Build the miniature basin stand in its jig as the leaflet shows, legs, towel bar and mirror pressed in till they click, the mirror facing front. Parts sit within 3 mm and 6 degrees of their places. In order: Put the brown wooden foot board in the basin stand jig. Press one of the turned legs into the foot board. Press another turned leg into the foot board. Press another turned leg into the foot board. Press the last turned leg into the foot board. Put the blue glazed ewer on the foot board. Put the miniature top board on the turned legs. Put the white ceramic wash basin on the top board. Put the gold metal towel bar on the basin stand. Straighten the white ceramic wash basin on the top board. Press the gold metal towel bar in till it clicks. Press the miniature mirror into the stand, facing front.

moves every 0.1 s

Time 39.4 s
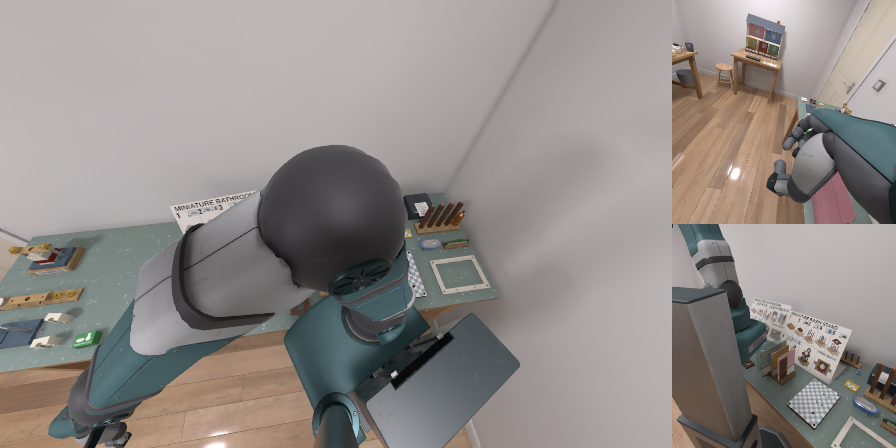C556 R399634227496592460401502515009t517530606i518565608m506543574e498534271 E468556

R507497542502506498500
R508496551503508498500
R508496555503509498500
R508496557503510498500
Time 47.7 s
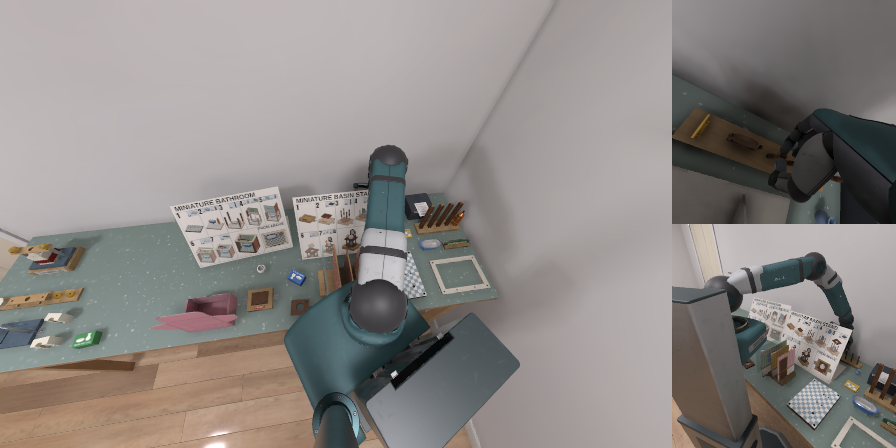C556 R540725430494594467516534593003t517532607i519556608m506543574e532601361 E468556

Rt501504499i500499499m500500497
Rm500500497
Rm500500497
Rt500502499
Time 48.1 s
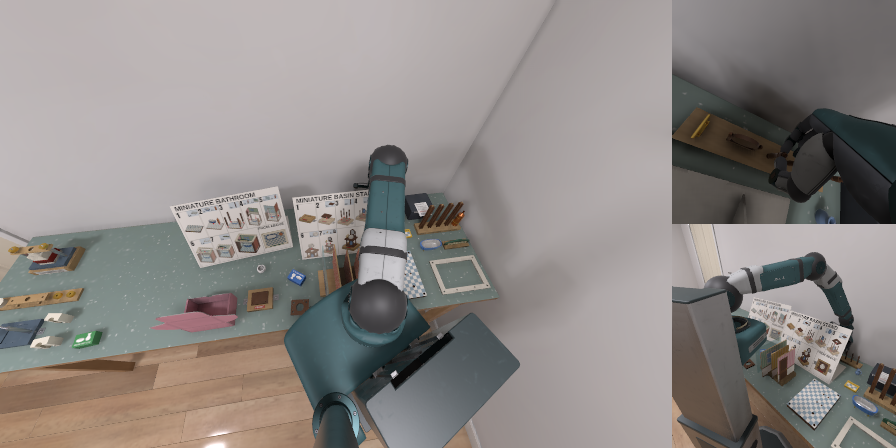C556 R540725430494594467516534593001t518534607i519557608m506544571e532601361 E468556

hold
R500499500
R500496500
R500494500
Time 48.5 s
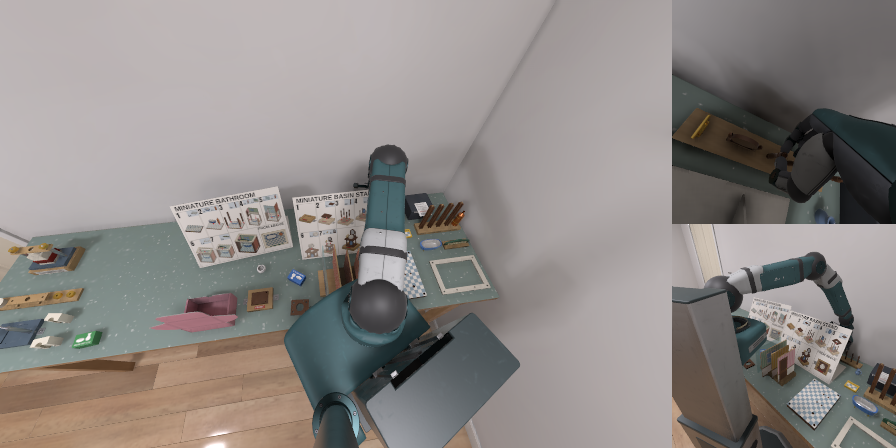C556 R540724430494594467516534593001t518534606i519557608m506544569e532600361 E468556

R500494500
R500495500
Ri500498499
hold
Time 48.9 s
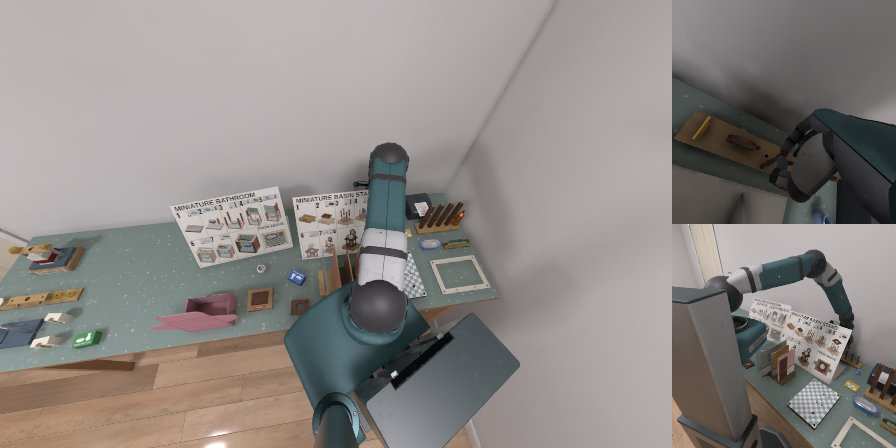C556 R540722430494594467516534593000t518535606i519556608m506543569e532599361 E468556

hold
Rt500503499i501496499
Rt500506497i501494497m500501498
Rt500507497i501494497m500500497
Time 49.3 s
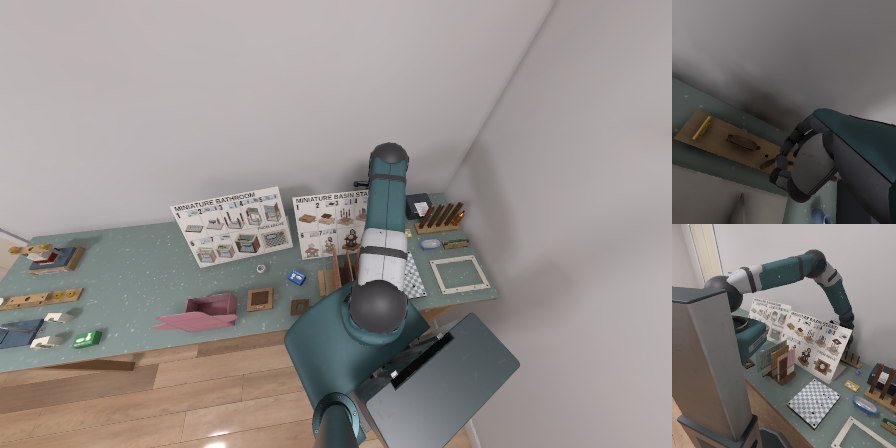C556 R540722430494594467516534593000t518535606i519555608m506544569e532599361 E468556

Rt501507497i501493496m500500497
Rm500500497
Rm500500497
Rm500501498
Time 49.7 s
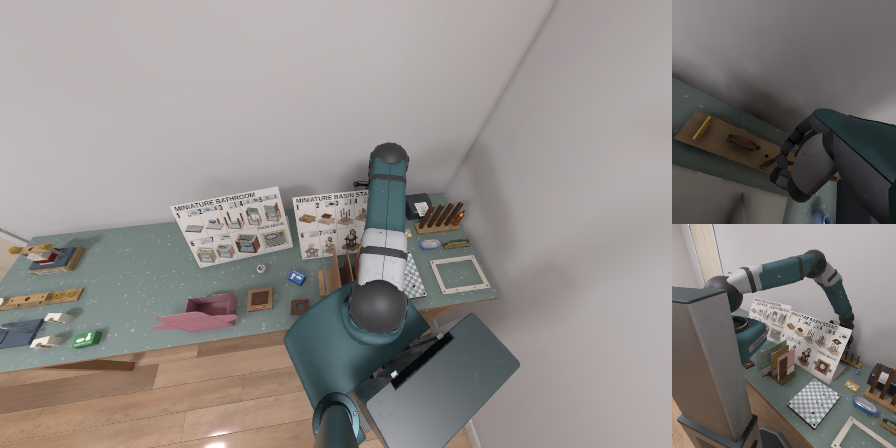C556 R540722430494594467516534593000t518536606i519555607m506544565e532599361 E468556

hold
hold
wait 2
R500487500
R500472500
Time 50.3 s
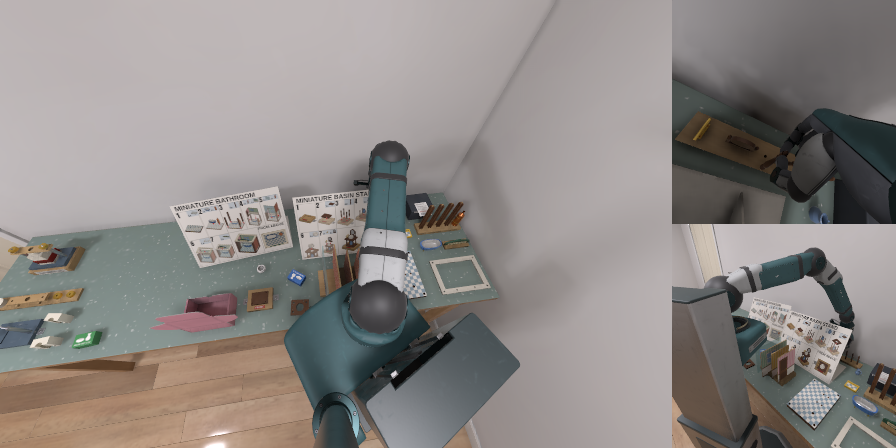C556 R540719430494594467516533593000t518536606i519555608m506545564e532597360 E468556

R500462499
R500458499
R500455500500499500500
R500455500
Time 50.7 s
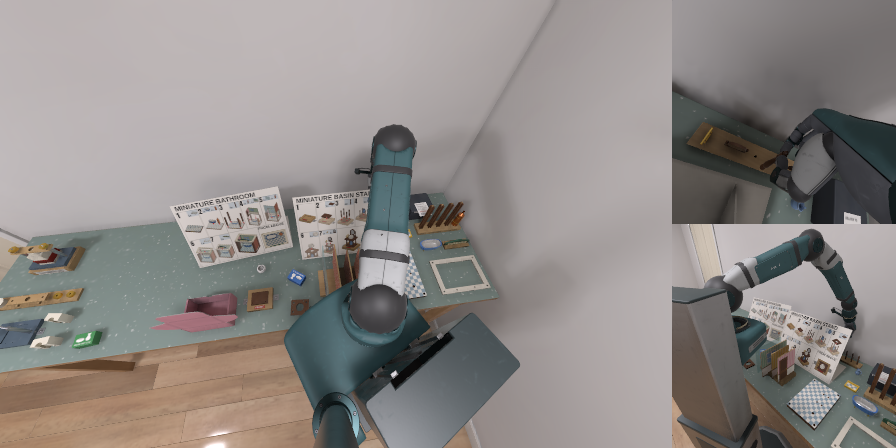C556 R540701430495594468515533593000t518536606i519555608m506545564e531584356 E468556

R499455500
R498456498
R495456496500500500500
R492457493500499500500
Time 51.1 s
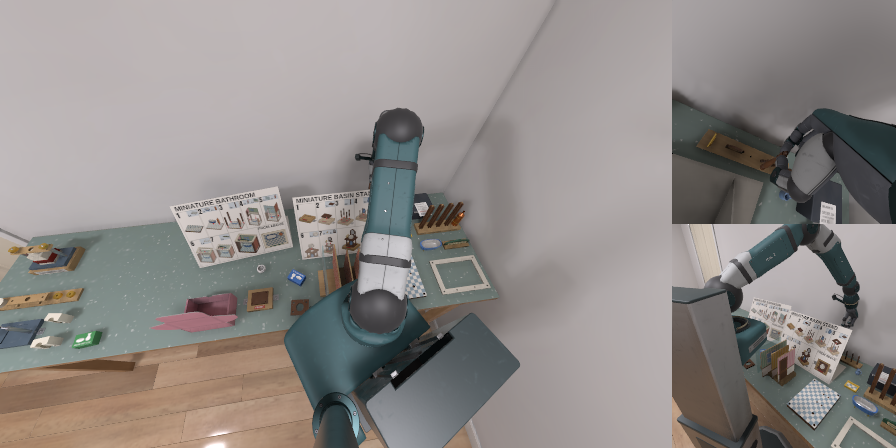C556 R539685429495595468515533593000t518536606i519555607m506545564e530571349 E468556

R488458490501498500500
R485459486501497500500
R478459481501496500500
R472460476502495500500
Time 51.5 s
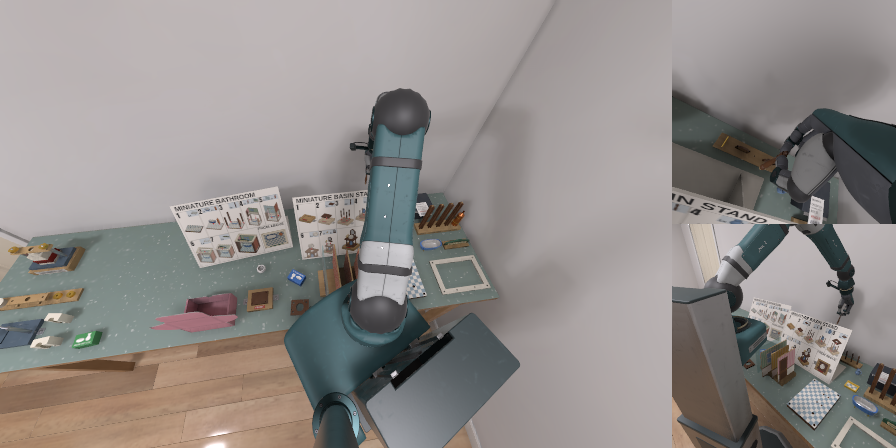C556 R531665422497595470510530595000t518536606i519555607m506545564e526558339 E468556

R466465471502494500500
R463470468502493500500
R460476465502492500500
R458481464503492500500
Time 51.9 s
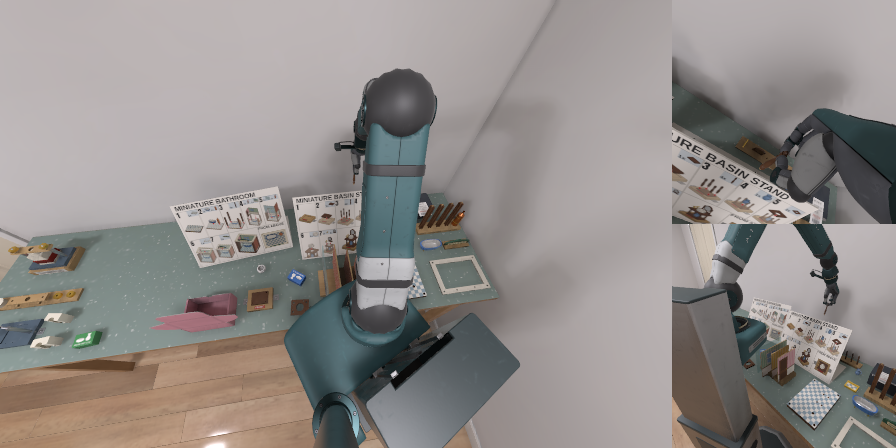C556 R516653409500597475500525597000t518536606i519555607m506545564e519545324 E468556

R456487463503491500500
R455493462503490500500
R455501462503489501500
R455508462503489501500
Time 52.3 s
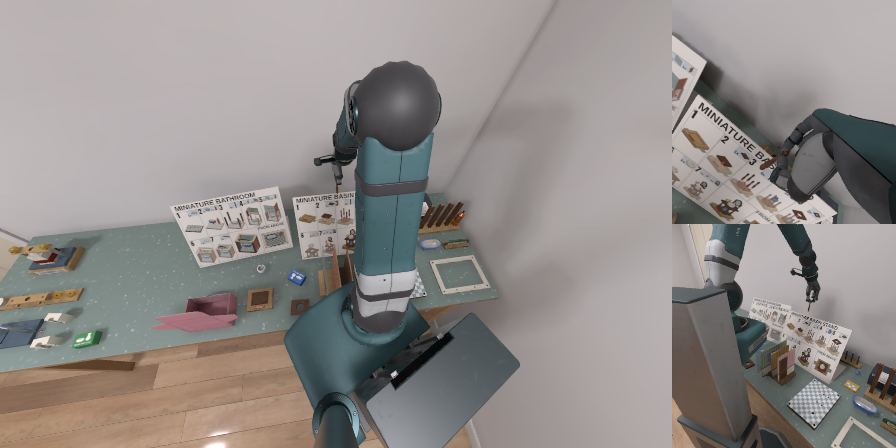C556 R498651393503598480486520597000t518536606i519555607m506545564e514538310 E468556

R455515463503488501500
R456521464503488501500
R458526465503488502500
R459529465503488502500
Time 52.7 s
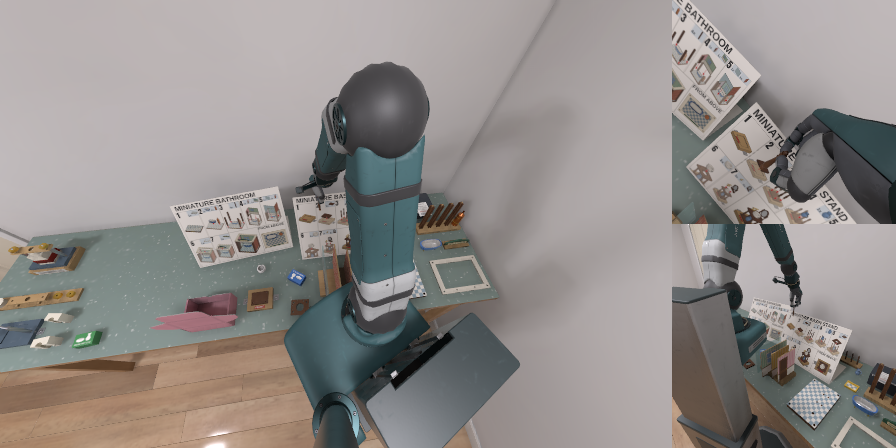C556 R482660379505599486469515594000t518536606i519555607m506545564e510536306 E468556

R459530465503488502500
R459530466503487502500
R459530466503487502500
R459530465503487502500
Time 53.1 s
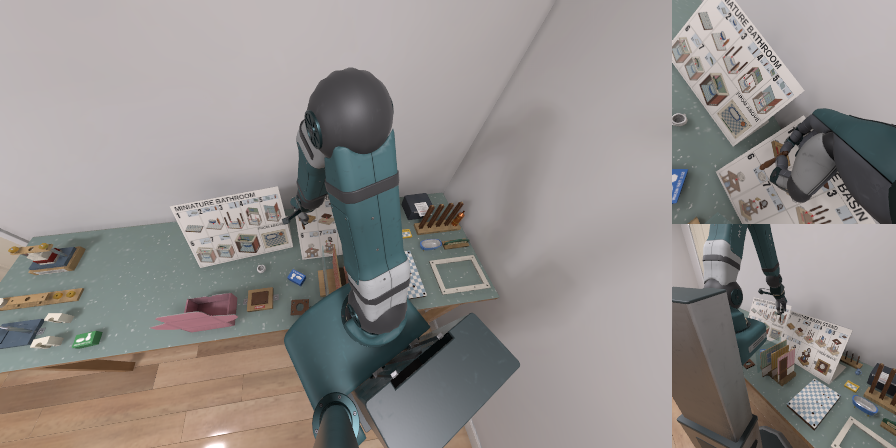C556 R468671367505599491453511588000t518536606i519555607m506545564e502539310 E468556

R459530465503487503500
R459530465502486503500
R459530465502486503500
R460530464502486503500
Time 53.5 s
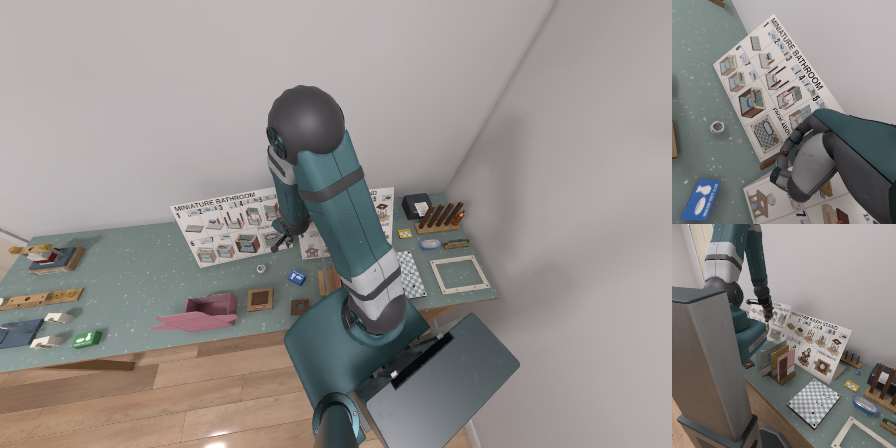C556 R452683354504600496437506577000t518536606i519555607m506545564e489545315 E468556

R460530464502486503500
R460530465502486503500
R460531465502486504500
R461531464502486504500
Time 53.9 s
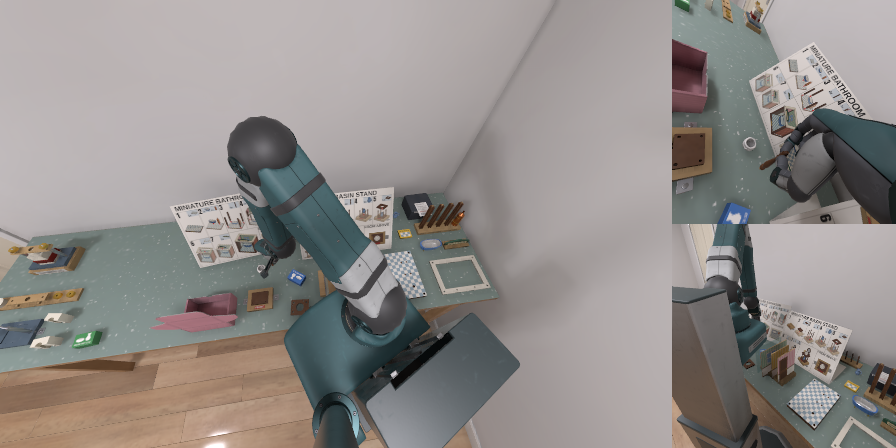C556 R436696340501600499422501563000t518536606i519555607m506545564e472556316 E468556

R461530464502487504500
R461530464501487504500
R463529466501488504500
R466528468501489503500
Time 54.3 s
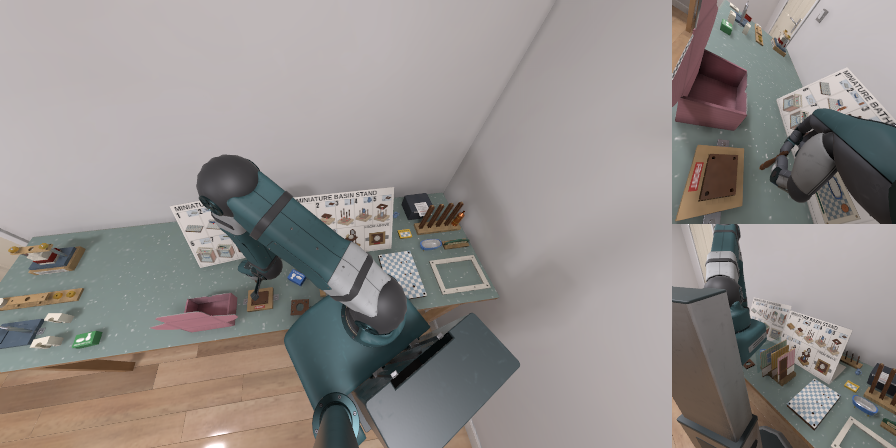C556 R419709325496600502411495546000t518536606i519555607m506545564e456569312 E468556

R475524476501492503500
R484519484500495502500
R493511492500498501500
R497504497
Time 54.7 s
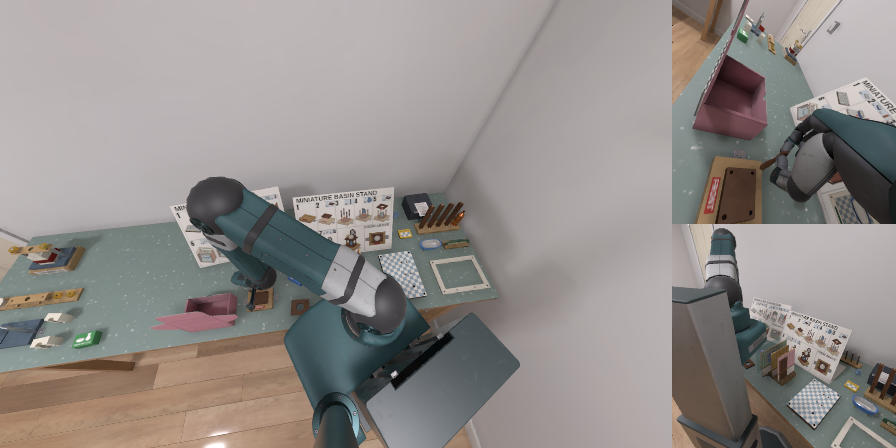C556 R413716320494600502409493540000t518536606i519555607m506545564e449577308 E468556

hold
hold
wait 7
R502504500
R503508499
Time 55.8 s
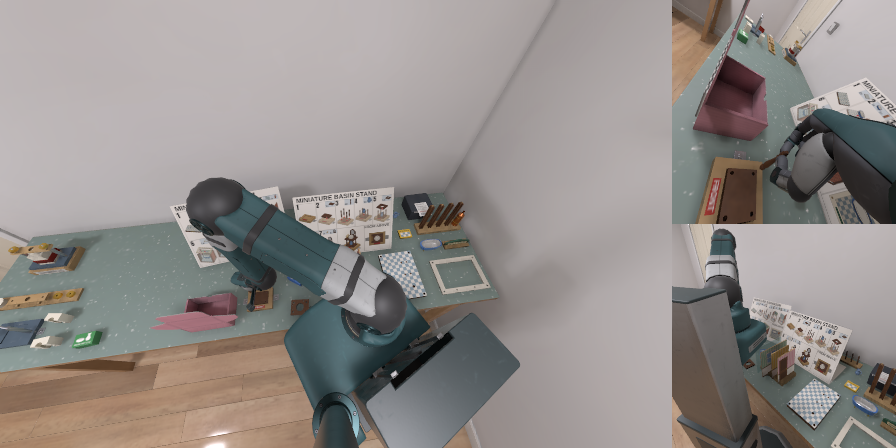C556 R413716320493600502409493540000t518536606i519555607m506545564e448578308 E468556

R502510499
R501509500
R500507500
R500506500
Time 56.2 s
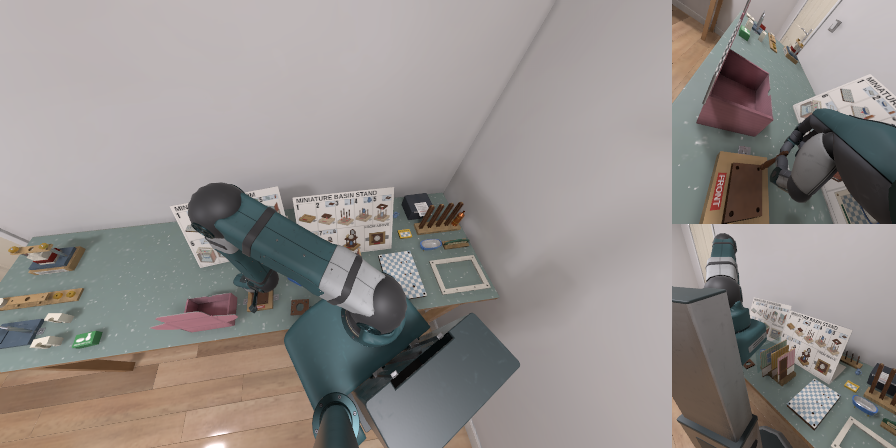C556 R413720319494600502409493540000t518536606i519555607m506545564e447581309 E468556

R500506500
R500505500
R501503500
hold
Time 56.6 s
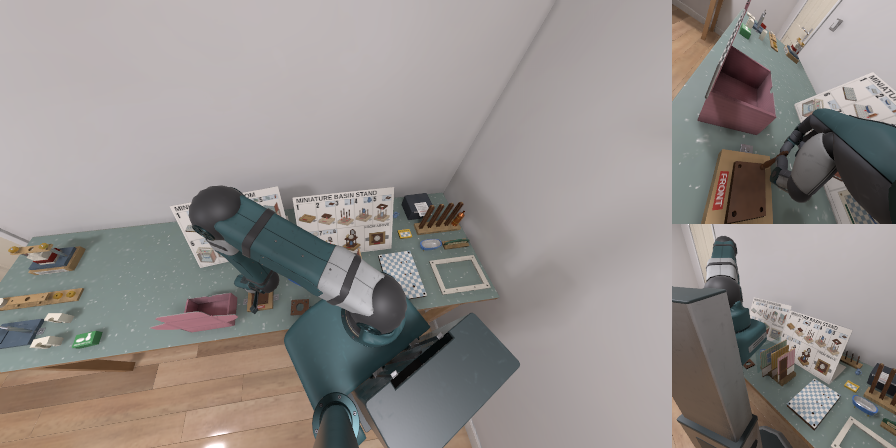C556 R413722319493600502409493540000t518536606i519555607m506545564e446583309 E468556

hold
hold
R500503500t502509496i502492496
R500506500t503515492i503487492
R501507500t503519489i504483489
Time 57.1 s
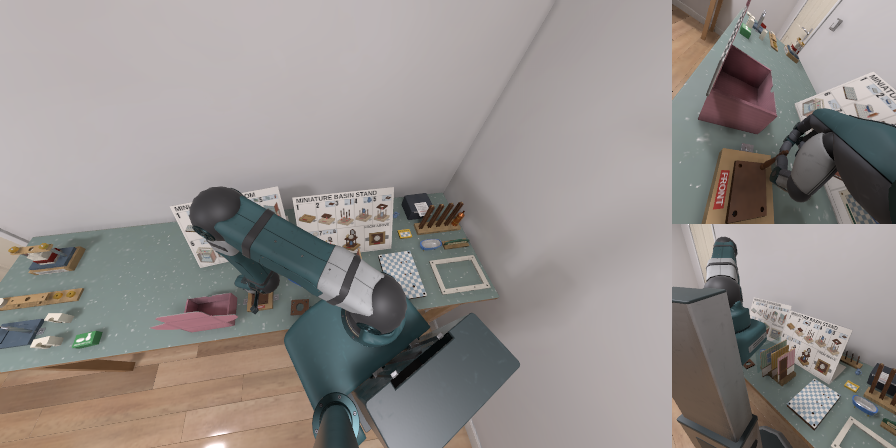C556 R413723319493600502409493540000t518536605i520555608m506545564e446584310 E468556

R502509499i503483488
Rm500500499
Ri504482488
Rt502518490
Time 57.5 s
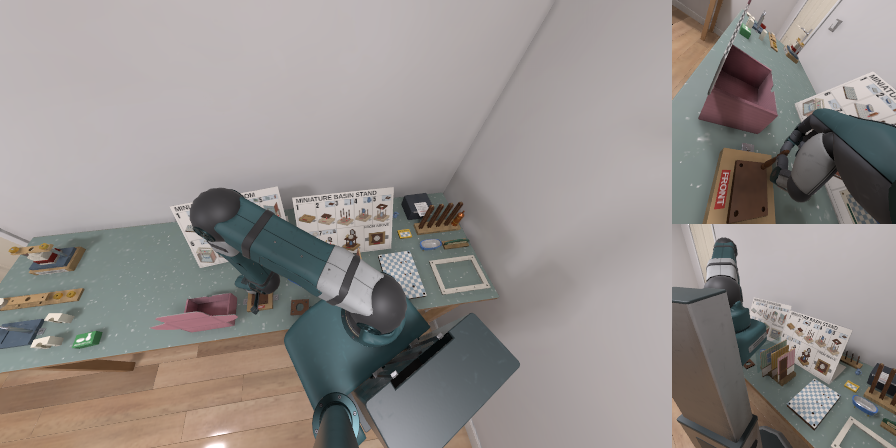C556 R413723319493600502409492540000t518536605i519555607m506545563e445585310 E468556

hold
R501507500
R501505500
R500502500t502514493i503486492
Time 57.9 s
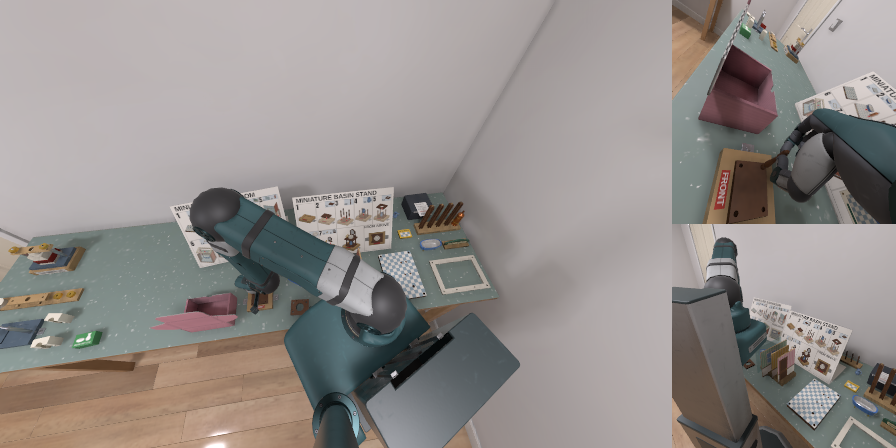C556 R413723319493600502409493540000t518536605i519555607m506545563e445585310 E468556

Rt501505498i501495498
R500502500t500499500i500501500
Rt500496501i500503500
Rt500495500i499504500
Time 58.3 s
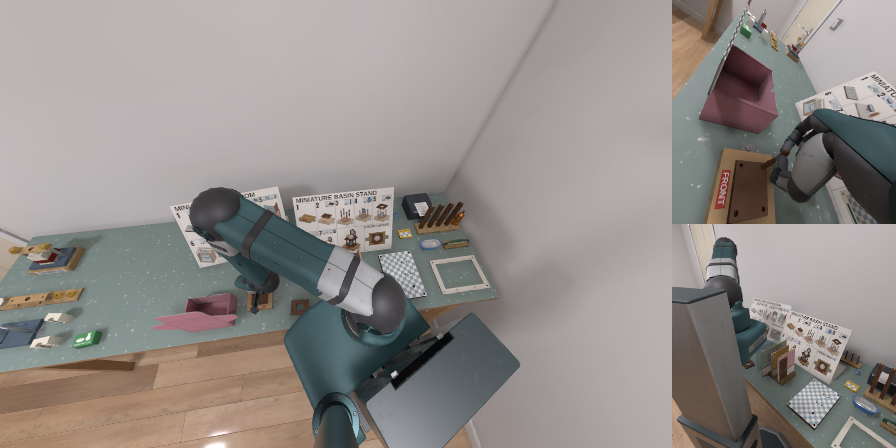C556 R413723319493600502409493540000t518535605i519556608m506545563e445585309 E468556

hold
Rt501500500i499504500m500499503
Rt500501501m500499507
R501498501t500498501i500505500m500498507
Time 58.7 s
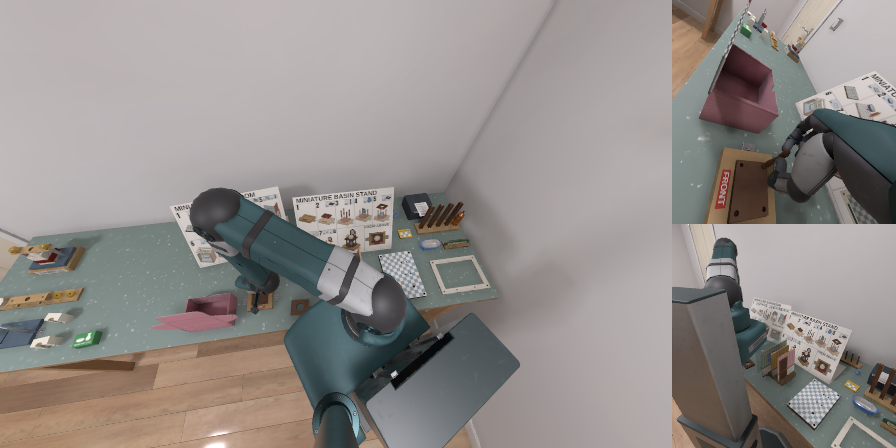C556 R413724319493600502409493540005t518532605i518560608m506544565e445585310 E468556

R500491501m500500506
R500484500i500502500m500500505
R500482500
R501485500
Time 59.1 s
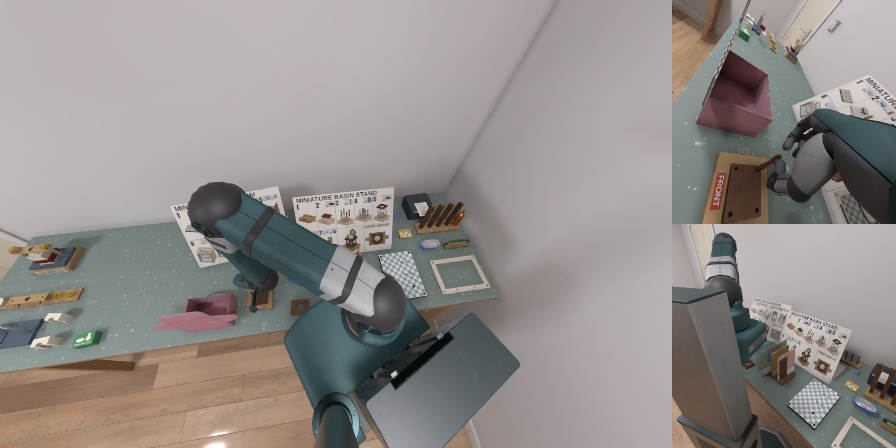C556 R413718319493600502409493540009t518530606i518564608m506543573e448580309 E468556

R500491500
hold
hold
hold
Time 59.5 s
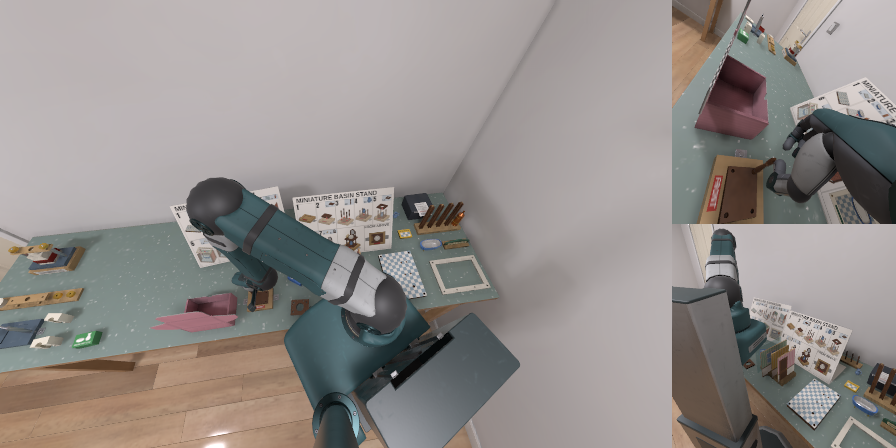C556 R413716319493600502409493540009t518530606i518564608m506543574e449577308 E468556

R509494508500502499500
R519488516499506498500
R528482524499509498500
R535479530499511498500
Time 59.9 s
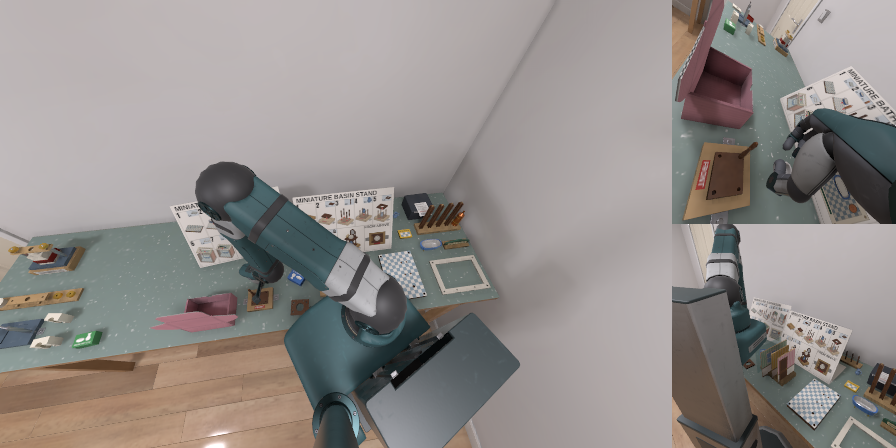C556 R422710326496600502413496549009t518530606i518564608m506543574e454572312 E468556

R538476533499512497500
R539476534498513497500
R540476535498514497500
R540476536498514497500
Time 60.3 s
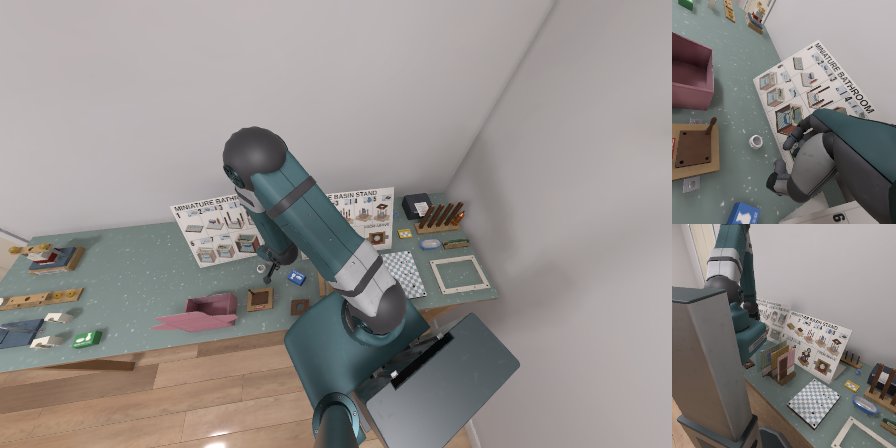C556 R438700340500600499424500565009t518530606i518564608m506543574e467561318 E468556

R541475536498514496500
R541476535497515497500
R541476536497515497500
R541476536498515497500
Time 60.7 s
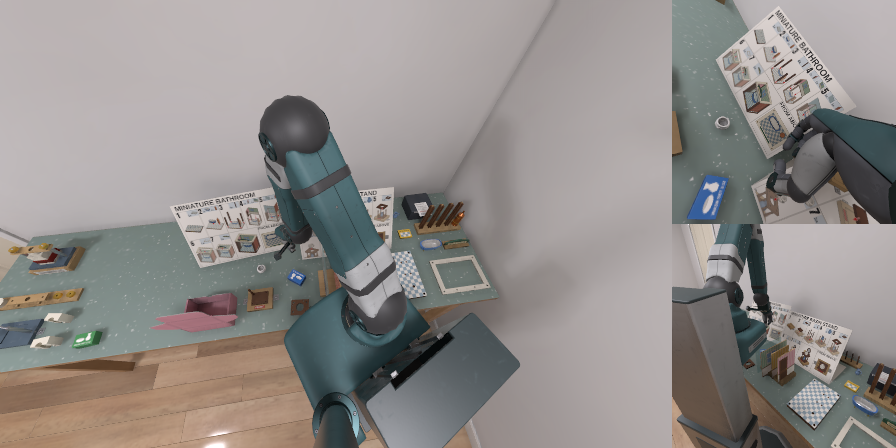C556 R454690353503600495439506579009t518530606i518564608m506543574e483551320 E468556

R541475536498514497500
R542475535497514497500
R542476536497515498500
R542476536497514498500
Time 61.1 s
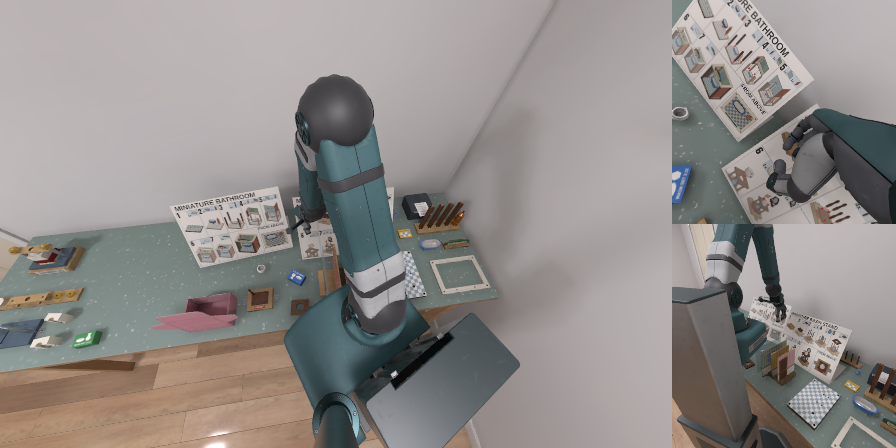C556 R471680367504599490458511590009t518530606i518564608m506543574e498544318 E468556

R542475536497514498500
R543475536497513498500
R543476535497513498500
R543477536497513499500
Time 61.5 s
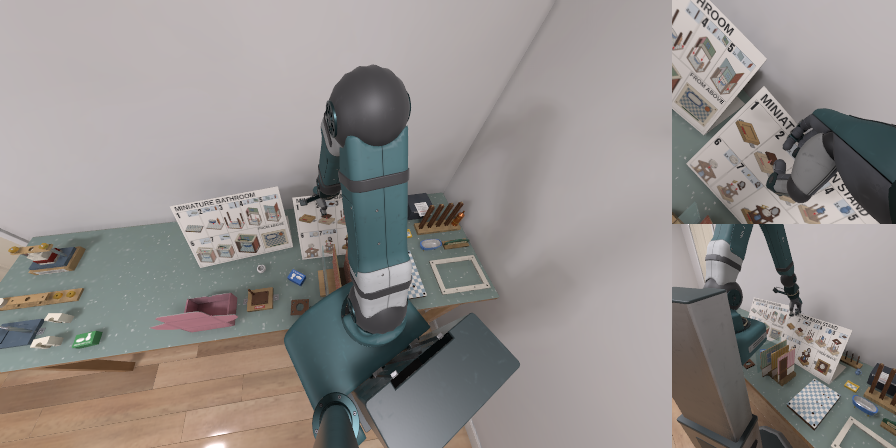C556 R487670381503599485476516596009t518530606i518564608m506543574e508540315 E468556

R544481537497512499500
R545485537497512499500
R545491536497511499500
R544496536497510499500
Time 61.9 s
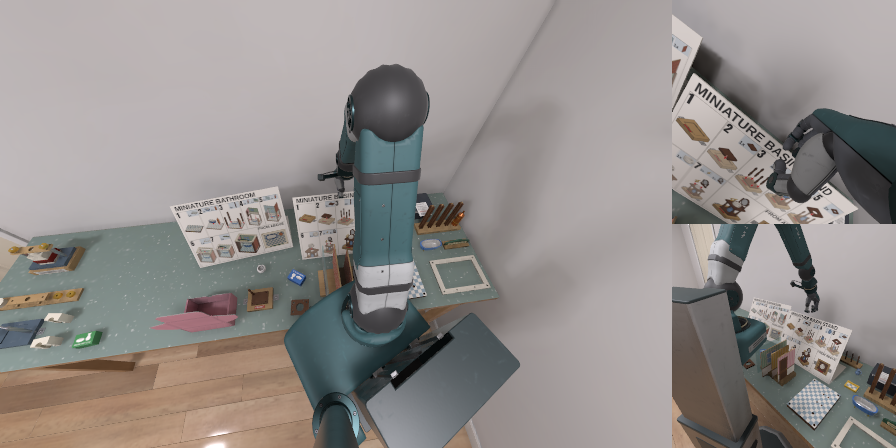C556 R504664395501598479493521598009t518530606i518564608m506543574e514541318 E468556

R541501533497509499500
R538505531497508500500
R536509528497507500500
R535513527498507500500
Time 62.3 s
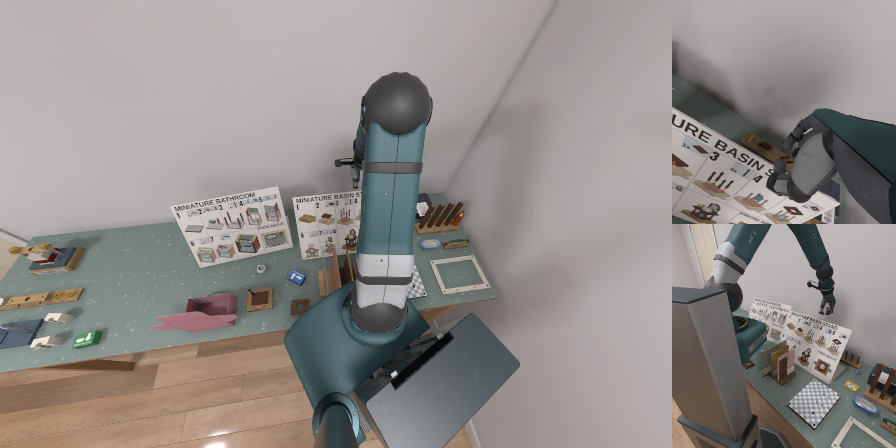C556 R520667408499597474504526597009t518530606i518564608m506543574e520547328 E468556

R534516527498506500500
R532518526498506500500
R531520525498506500500
R531520525498505500500
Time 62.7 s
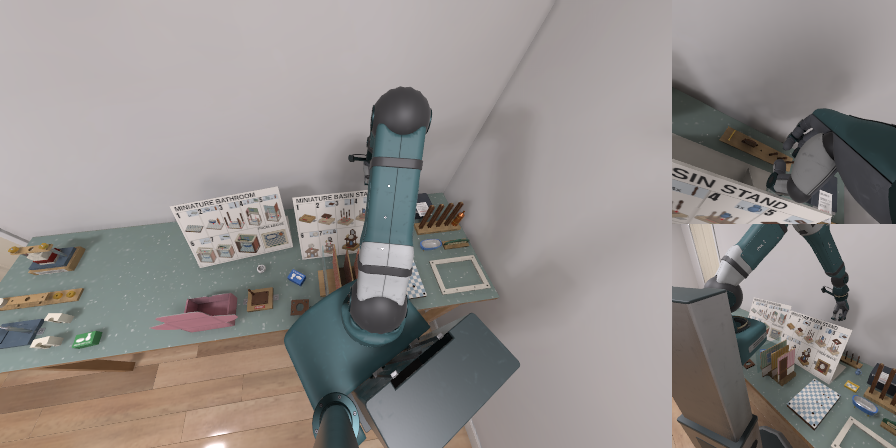C556 R533675418496596471513529595009t518530606i518564608m506543574e525557338 E468556

R531520525498505500500
R531521524498505500500
R529525522499504500500
R524530520499503500500
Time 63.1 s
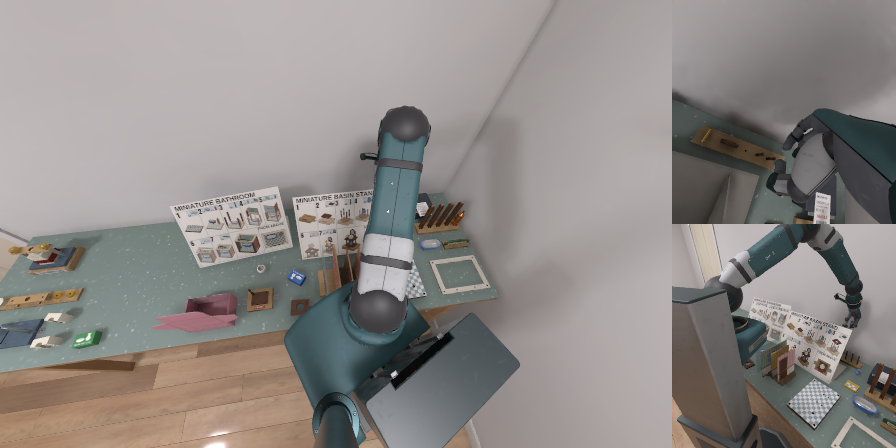C556 R545684428494594468519533593009t518530606i518564608m506543574e532569348 E468556

R517535514499503500500
R510540508
R504542503
R501542500
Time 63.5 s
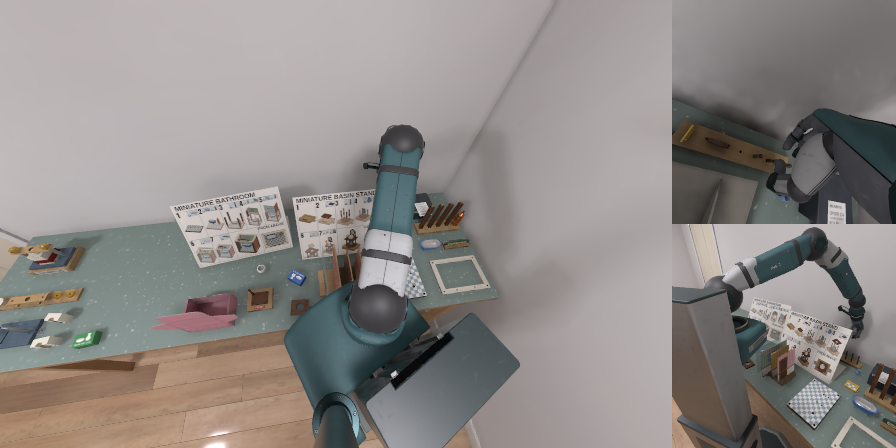C556 R548699431493594467520534592009t518530606i518564608m506543574e535583355 E468556

R500535499
R500525500
R500513500
R500505500
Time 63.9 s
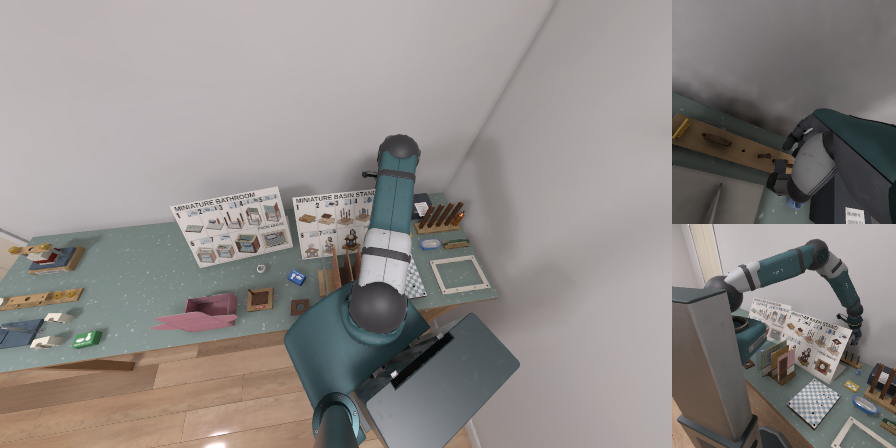C556 R548710431493594467520534592009t518530606i518564608m506543574e536591358 E468556

hold
hold
hold
R500511500
R500523500
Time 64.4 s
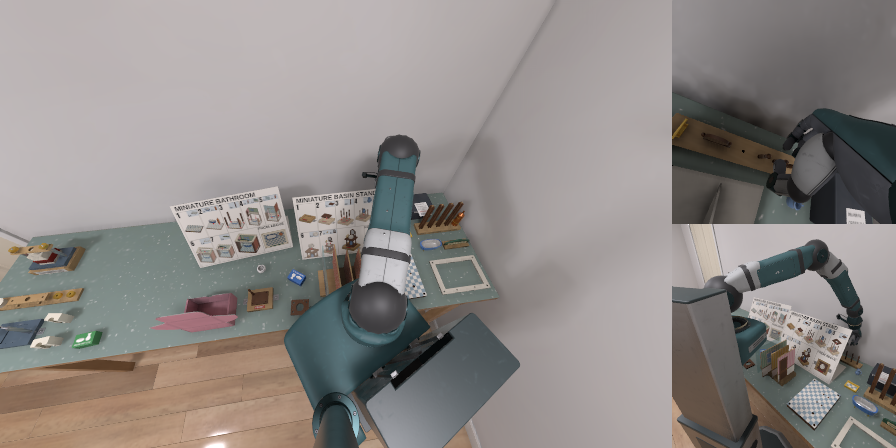C556 R549711431493594468520533592009t518530606i518564608m506543574e536593358 E468556

R500529500
R500526500
R500520500
R500514500
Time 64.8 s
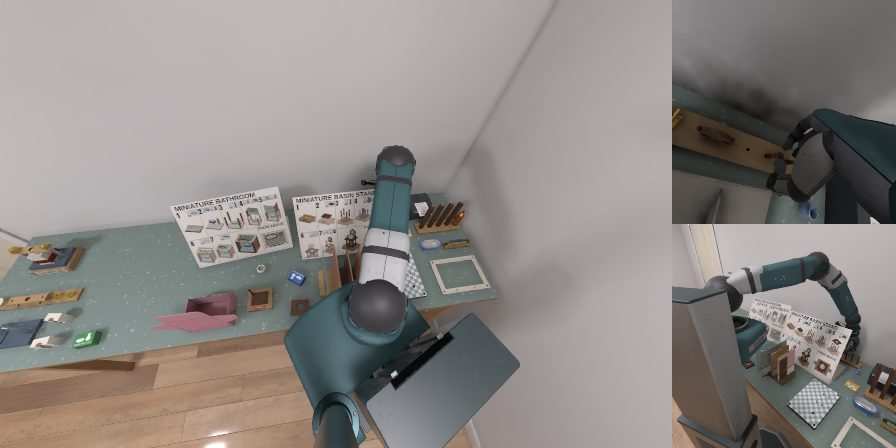C556 R548722431493594467520534592009t518530606i518564608m506543574e536601360 E468556

R499508500
R500503500
hold
hold
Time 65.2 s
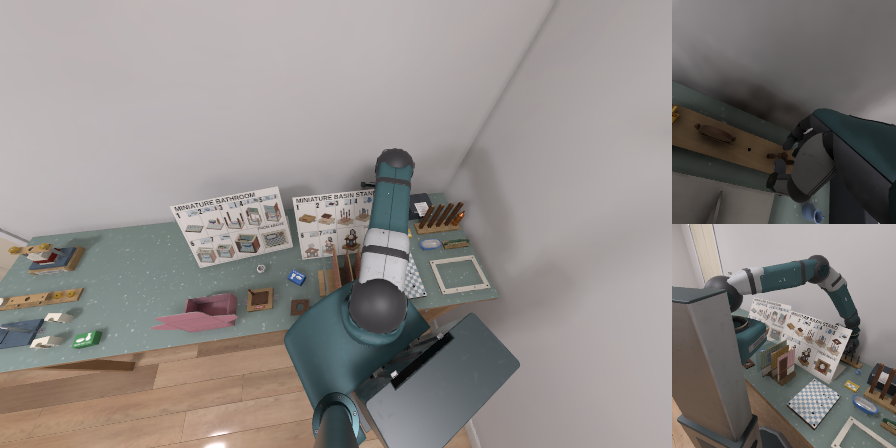C556 R549725431493594467520533592009t518530606i518564608m506543574e537603360 E468556

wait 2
Rt500505500i500495500
hold
Ri501495500
Ri501495500
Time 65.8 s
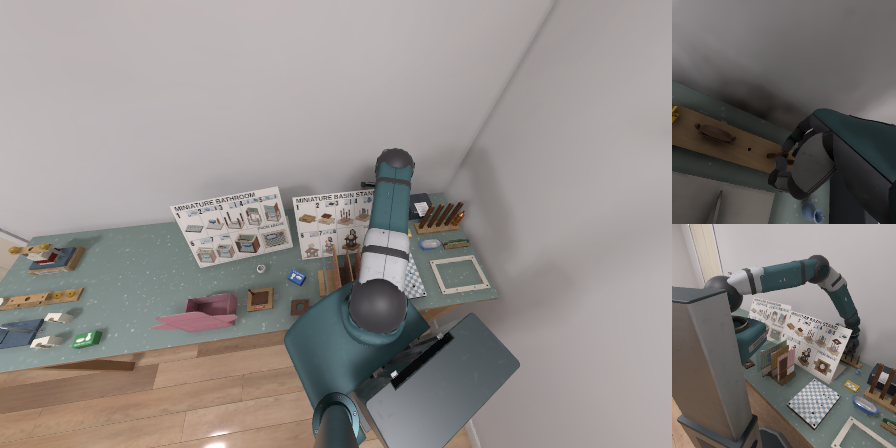C556 R549725431493594467520533592002t518534606i518560608m506543574e537603360 E468556

Rt500501500i501495500
Rt500499500i499500500
Rt500500499i500499499m500500499
Rm500500498
